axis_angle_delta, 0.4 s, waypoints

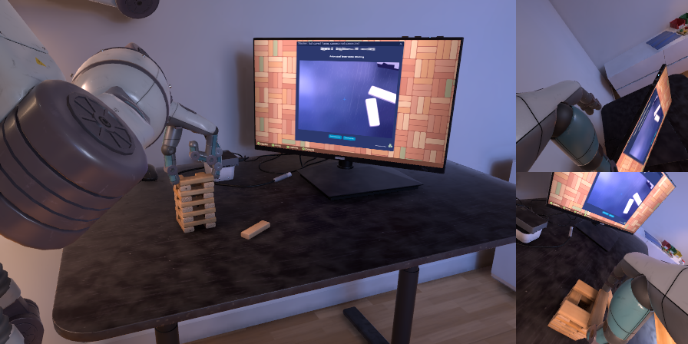R 451 -113 132, 0 -1 -100, 99 -12 0, 46, tips 22 13 153, 22 103 155, 9 56 79. L 814 33 600, 0 0 -100, -100 0 0, 119, tips 21 14 152, 30 -130 154, 6 -130 154. Camera 142 -918 424, 47 82 -32, 86 -50 -1

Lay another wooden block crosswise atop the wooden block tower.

right position: -0.1 0.0 -0.1; rotation: 0.78 0.49 -0.39 0.2; gripper: 4.8; thumb: 0.0 -0.1 0.0; index: 0.0 0.1 0.0; middle: 0.0 -0.1 0.1
left position: 0.0 0.0 0.0; thumb: 0.0 0.0 0.0; index: 0.0 0.0 0.0; middle: 0.0 0.0 0.0
